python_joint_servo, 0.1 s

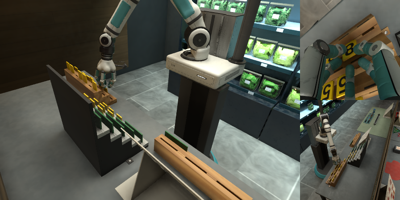R joints 42 29 118 12 28 -52, 439 -306 90, 14 0 -99, 99 -1 14, 32, tips 0 -24 147, 22 -7 147, 14 19 147, -14 19 147, -23 -7 147. Torso joints 748. Base. Camera 925 573 627, -58 -61 -55, -74 68 3
arm.servo_j([0.729, 0.501, 2.057, 0.205, 0.483, -0.900])
arm.gripper.move(0.032)
arm.move_thumb(0.000, -0.024, 0.147)
arm.move_index(0.022, -0.007, 0.147)
arm.move_middle(0.014, 0.019, 0.147)
arm.move_ring(-0.014, 0.019, 0.147)
arm.move_little(-0.023, -0.007, 0.147)
torso.move(0.748)
base.move(0.000, 0.000, 0.000)

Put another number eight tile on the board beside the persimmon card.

arm.servo_j([0.729, 0.528, 2.054, 0.208, 0.458, -0.907])
arm.gripper.move(0.031)
arm.move_middle(0.014, 0.020, 0.147)
arm.move_ring(-0.014, 0.019, 0.146)
